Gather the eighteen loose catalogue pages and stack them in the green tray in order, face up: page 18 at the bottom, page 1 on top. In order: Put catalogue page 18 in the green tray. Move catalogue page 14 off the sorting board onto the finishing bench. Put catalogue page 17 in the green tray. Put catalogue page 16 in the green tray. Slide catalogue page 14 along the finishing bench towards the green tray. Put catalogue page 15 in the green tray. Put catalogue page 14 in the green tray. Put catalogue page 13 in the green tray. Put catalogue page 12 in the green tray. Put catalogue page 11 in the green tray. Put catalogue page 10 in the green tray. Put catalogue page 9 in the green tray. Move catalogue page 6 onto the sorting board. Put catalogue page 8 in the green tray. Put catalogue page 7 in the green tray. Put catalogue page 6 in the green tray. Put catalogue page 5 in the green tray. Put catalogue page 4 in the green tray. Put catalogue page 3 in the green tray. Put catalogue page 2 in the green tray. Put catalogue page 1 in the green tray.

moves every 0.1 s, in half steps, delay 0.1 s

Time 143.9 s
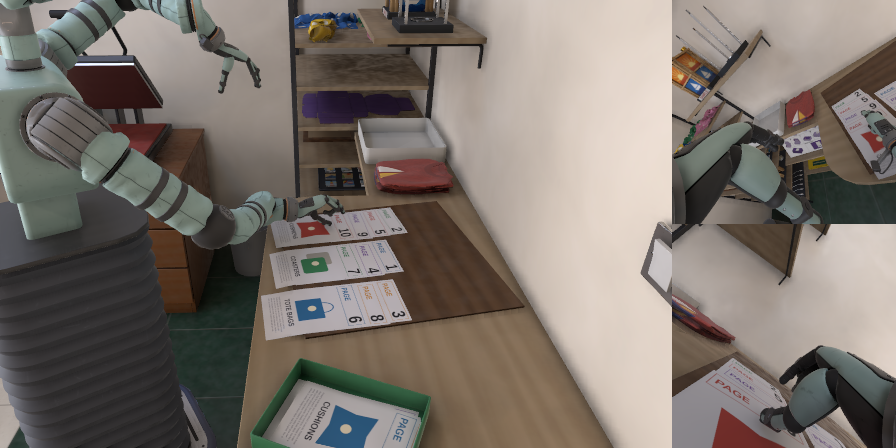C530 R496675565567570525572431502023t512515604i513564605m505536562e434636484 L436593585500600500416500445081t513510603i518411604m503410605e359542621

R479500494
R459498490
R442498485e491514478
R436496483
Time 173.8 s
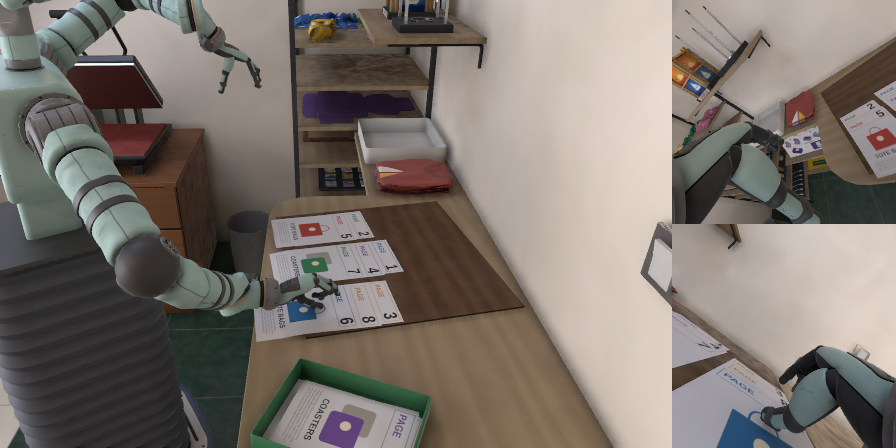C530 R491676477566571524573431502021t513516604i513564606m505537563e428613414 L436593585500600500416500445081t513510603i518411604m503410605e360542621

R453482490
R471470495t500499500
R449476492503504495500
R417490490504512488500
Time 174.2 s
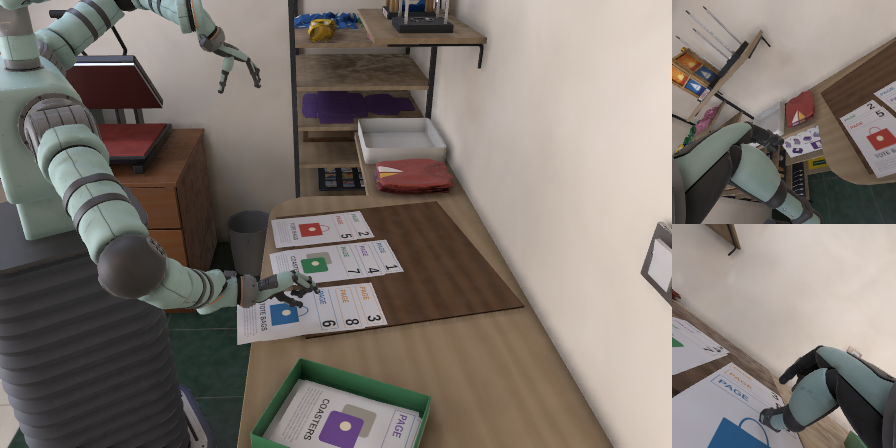C530 R481672474567570524572431502023t513515605i513564606m505537563e425610409 L436593585500600500416500445081t513510603i518411604m503410605e360542621

R401498487504514486500
R396498484504514486500
R396498484504516486500
R403504486504514486500e422548494
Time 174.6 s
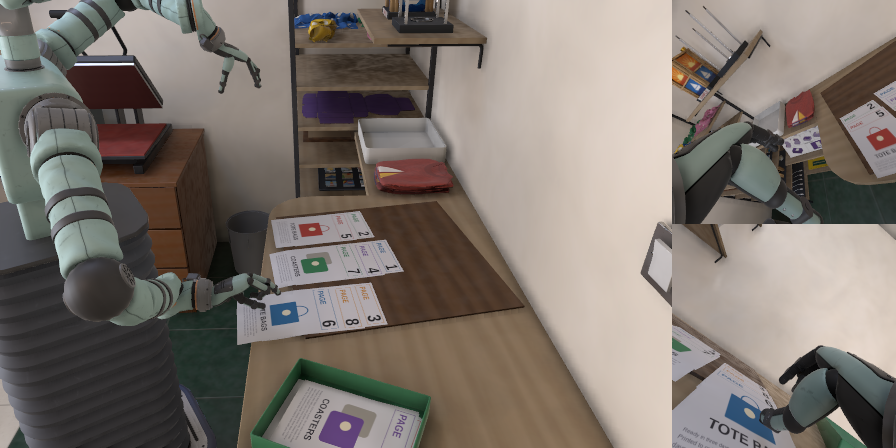C530 R459672471575563519565425492023t513514604i513564606m505537563e413617405 L436593585500600500416500445081t513510603i518411604m503410605e360542621

R420522489501508491500e437540502
R444544491
R478554497
R505550503
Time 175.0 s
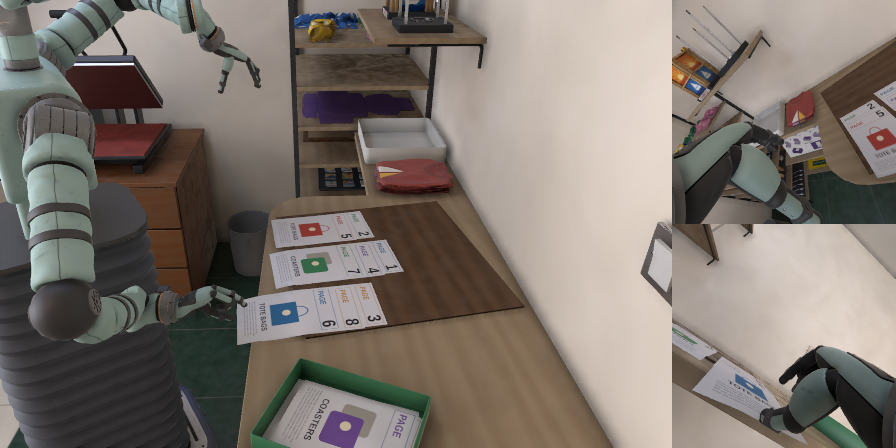C530 R445679468579559515561421488023t513514604i513564606m505537563e399626405 L436593585500600500416500445081t513510603i518411604m503410605e360542621

R532528508500500500500
R548506511
R534498508
hold
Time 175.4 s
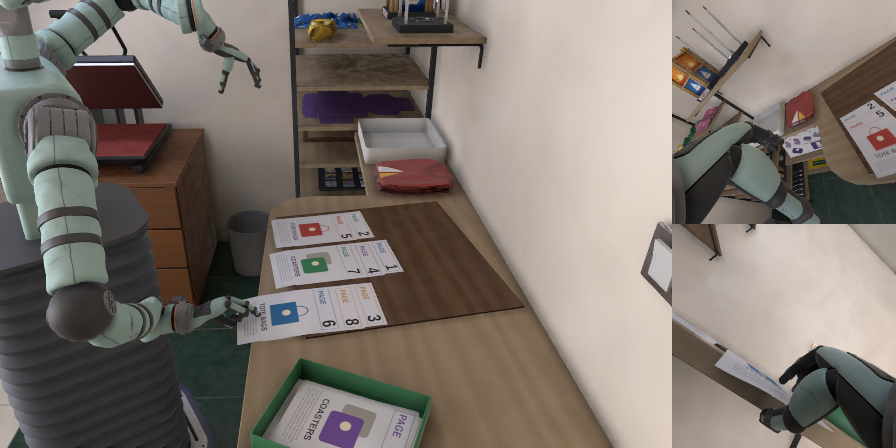C530 R453685470580559516560421488023t513514604i513564606m505537563e402630410 L436593585500600500416500445081t513510603i518411604m503410605e360542621

hold
hold
hold
hold
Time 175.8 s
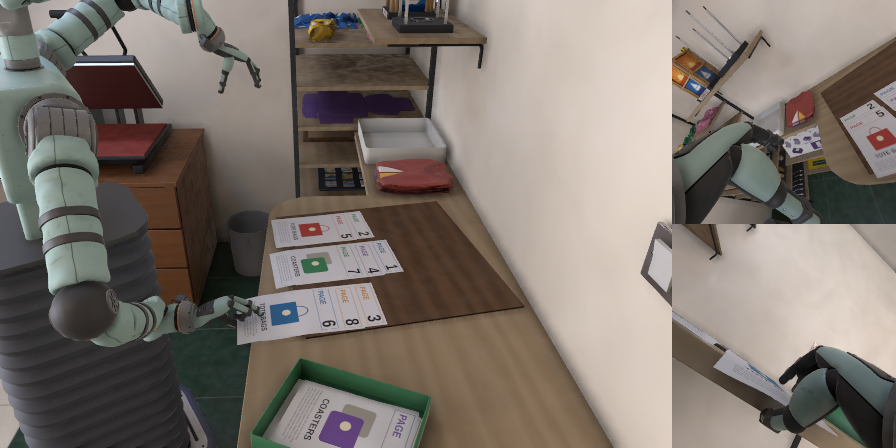C530 R453685470579559516561421488023t513514604i513564606m505537563e403630410 L436593585500600500416500445081t513510603i518411604m503410605e360542621

R498498501
hold
hold
hold
R496492501500502500500t500505500i500494500
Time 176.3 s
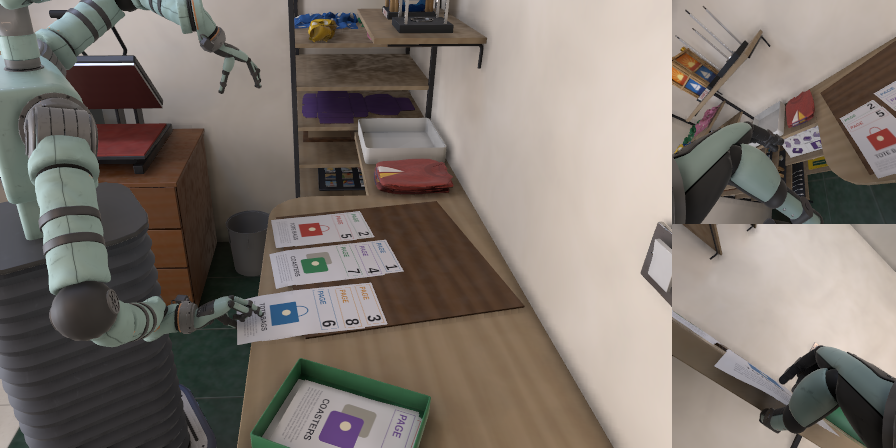C530 R453685470579559516561421488023t513514604i513564606m505537563e403630410 L436593585500600500416500445081t513510603i518411604m503410605e360542621

R497486503
R496480501500502500500t500505500i500494500
R494474500t500504500i500494500
R492470501t500504500i500494500
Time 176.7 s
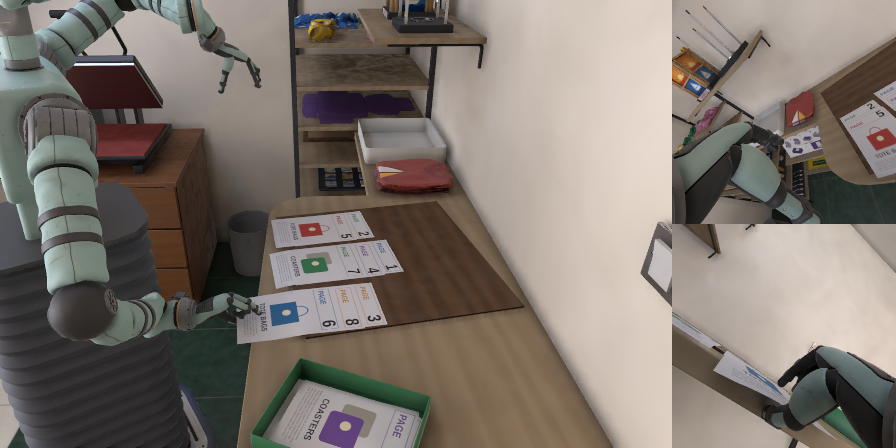C530 R453683470579559514561422487016t513519604i513559606m505537563e402629409 L436593585500600500416500445081t513510603i518411604m503410605e360542621

R492472501t500504500i500494500
R493476498t500504500i500494500
R494480500501500497500t500504500i500494500
R494484500t500504500i501493500e503494497
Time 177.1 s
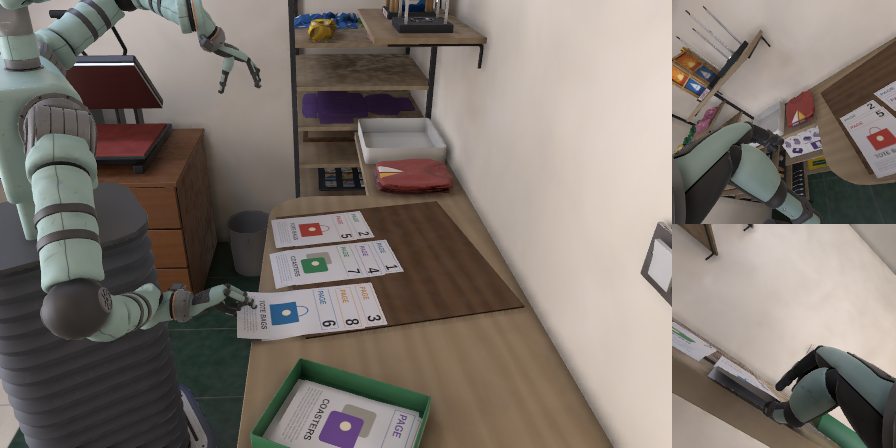C530 R452677470579559514561422487009t513523604i513552606m505537563e402627407 L436593585500600500416500445081t513510603i518411604m503410605e360542621

R494488500t500505500i501493500
R494490500t500505500i501493499
R494490500t500505500i501493498
R496488499t500505500i501494498
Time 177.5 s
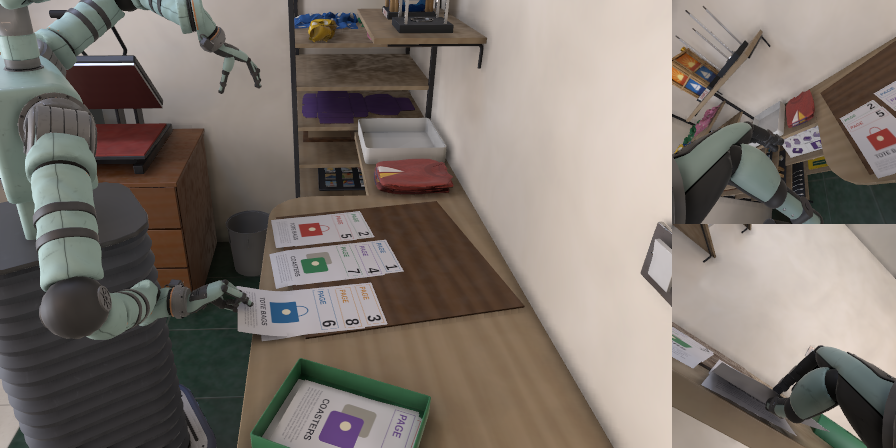C530 R451675470580559515560421487000t513529605i514543605m505537563e402625406 L436593585500600500416500445081t513510603i518411604m503410605e360542621

R497482499t500505500
R504466501500500494500t500506500
R511448503502500487500t500507499
R523426505504500482500t500505499i500499500
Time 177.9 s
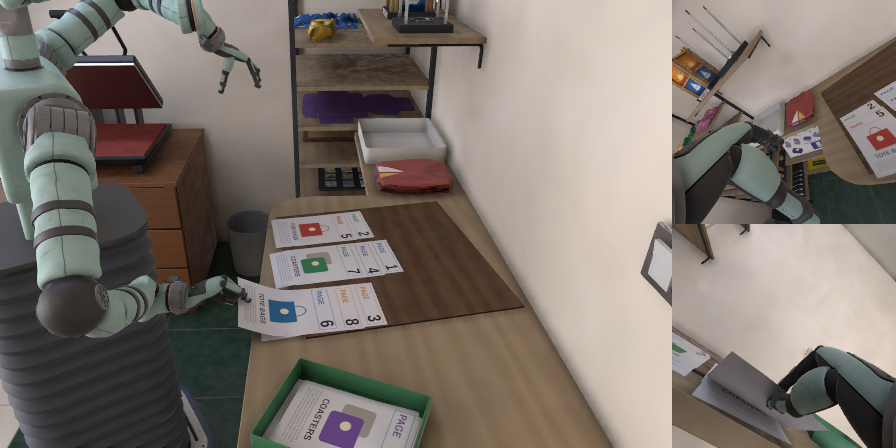C530 R452669470581556515558420487000t513531606i514542605m505537563e402623404 L436593585500600500416500445081t513510603i518411604m503410605e360542621

R534414508503500478500t500507498i500496499m500500498
R546412510504500475500m500500497
R554414511504500475500i501495498e540474501
R562418515504500480500m500500498
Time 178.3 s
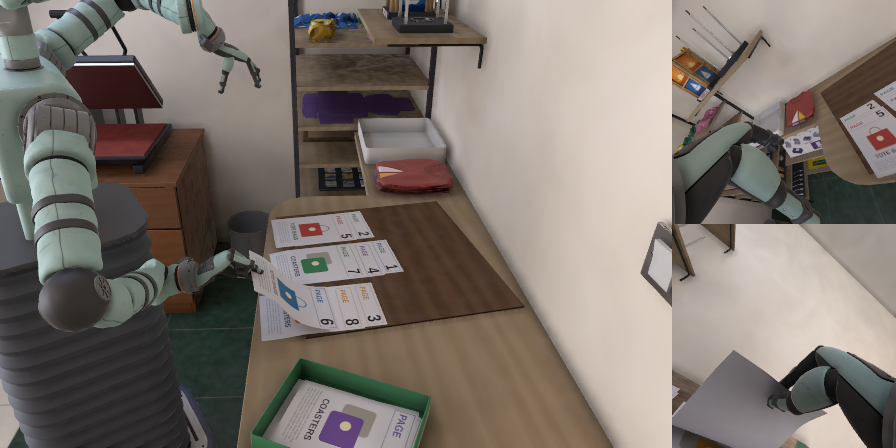C530 R459653472588544516546413484000t512532606i514543605m505537561e405619403 L436593585500600500416500445081t513510603i518411604m503410605e360542621

R566422522501500485500t501508498
R567428537501500489500i501494498m500500499
R561434558501500491500t500509497m500500499
R542450587
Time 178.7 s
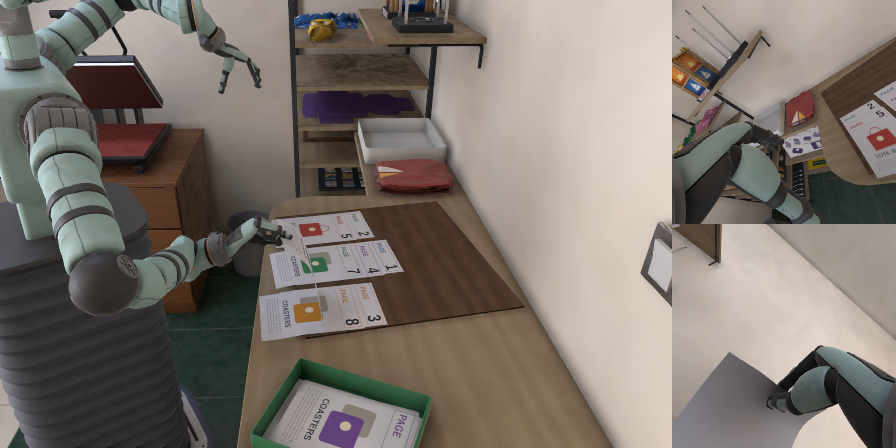C530 R475636477593533517536408483000t513531606i514542605m505537559e416614406 L436593585500600500416500445081t513510603i518411604m503410605e360542621

R519468614502498499500
R500480628500496500500e534580596
R491486632500494500500
R488492630500492500500
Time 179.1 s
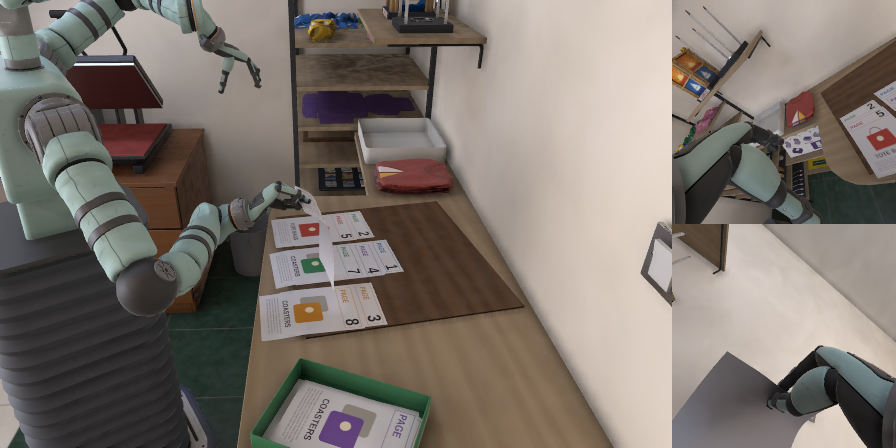C530 R481629500594531517534407482000t513531606i514541605m505537558e425628423 L436593585500600500416500445081t513510603i518411604m503410605e360542621

R488496630
R491496632498494507500
R495498630497494511500e521522621
R495500624496494514500e519508616
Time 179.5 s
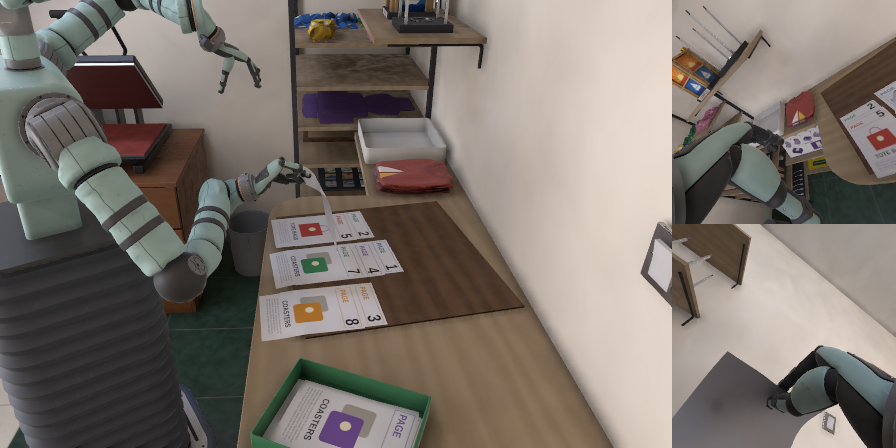C530 R480628529592532520536408484000t513531606i514541605m505537558e428641449 L436593585500600500416500445081t513510603i518411604m503410605e360542621

R494502614496494518500
R495502599496494518500
R494506578496494514500
R494520544499496509500
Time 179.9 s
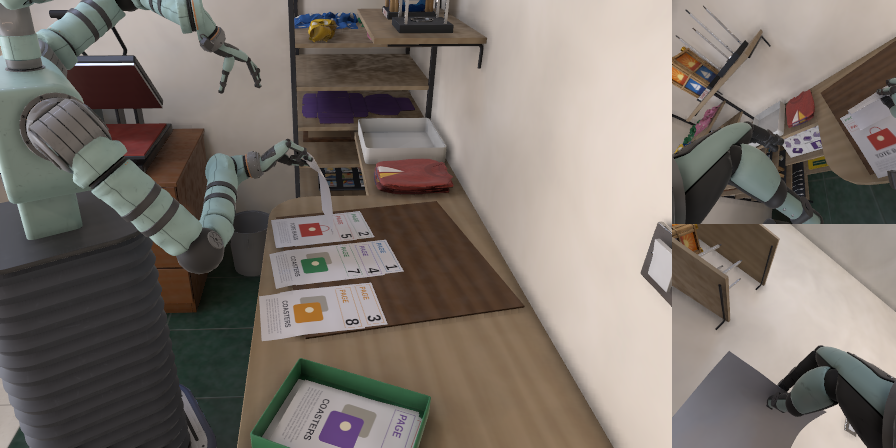C530 R480629554588543522546412488000t513531605i514542605m505537558e430642473 L436593585500600500416500445081t513510603i518411604m503410605e360542621

R487536513
R458538493
R425532485e458530489
R414534482499500503500e449534487
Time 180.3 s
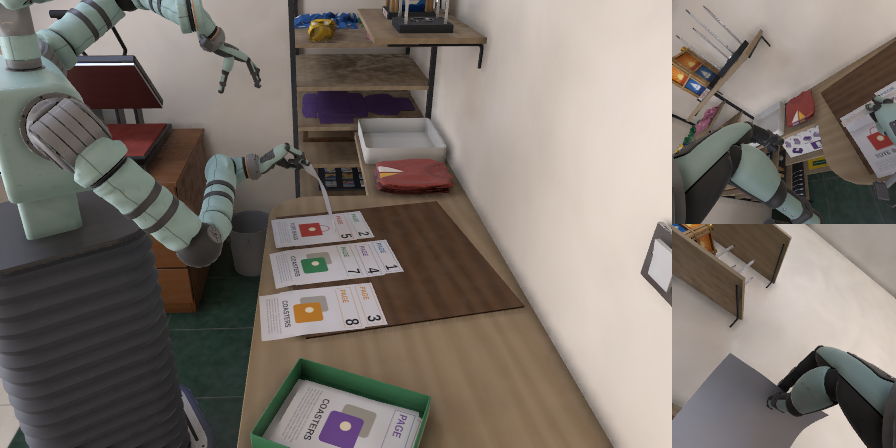C530 R476635559585547523550414489000t513531605i514542605m505537558e427644477 L436593585500600500416500445081t513510603i518411604m503410605e359542621

R417542483499500504500e444534489
R426554487499502509500e444530491
R437562489496502514500
R453572492494500519500
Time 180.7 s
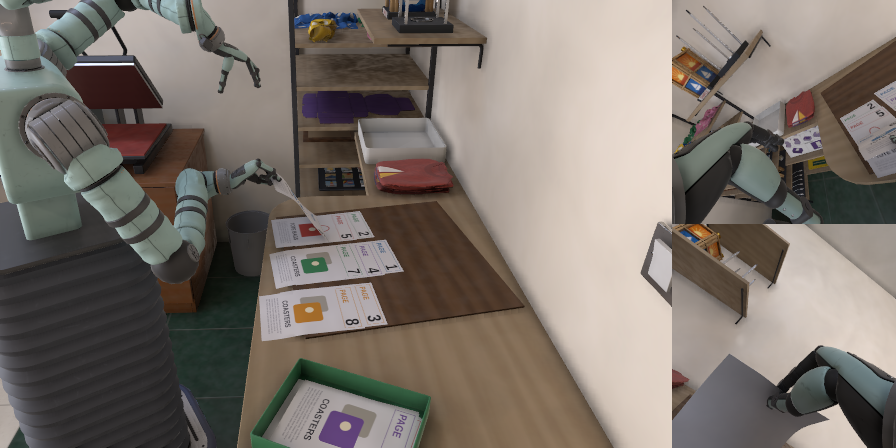C530 R458646555584550522553416489000t513531605i514542605m505537558e415651474 L436593585500600500416500445081t513510603i518411604m503410605e359542621

R465580495493500523500
R475586494495500523500t500509498
R484584495496500518500e496502499
R491568497496500514500e503498503
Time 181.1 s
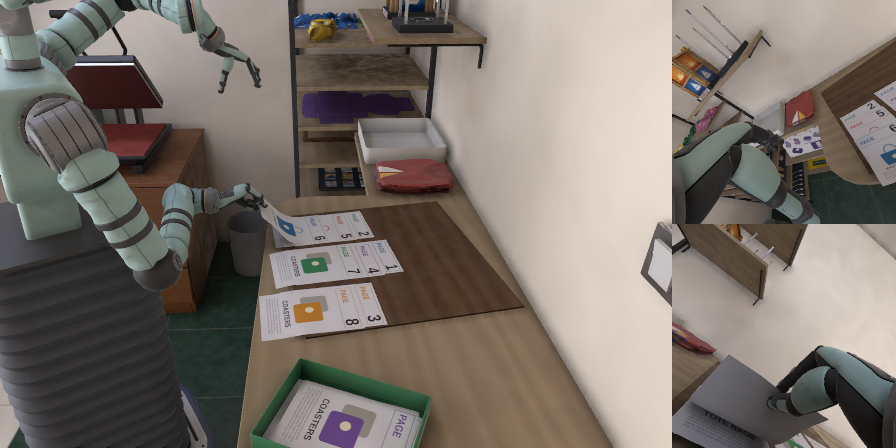C530 R449664554575564519566425493000t513531605i514542605m505537558e407655472 L436593585500600500416500445081t513510603i518411604m503410605e360542621

R495546497497500509500e501498504
R497522499500500506500
R499504498
hold
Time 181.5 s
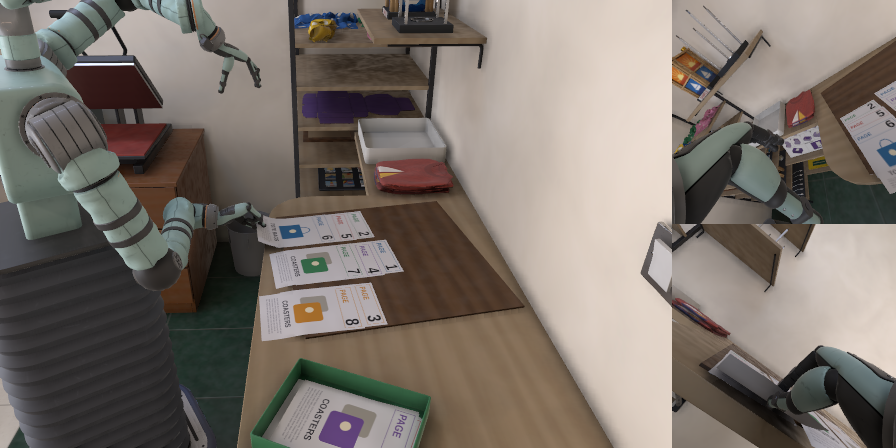C530 R448676554570569518571430494000t513532606i514542605m505537558e407654473 L436593585500600500416500445081t513510603i518411604m503410605e360542621

hold
R497498499
hold
Rt500506498i500496499
R499494498t500497499i499506501m500500502
Rt500487499i499517501m500500503
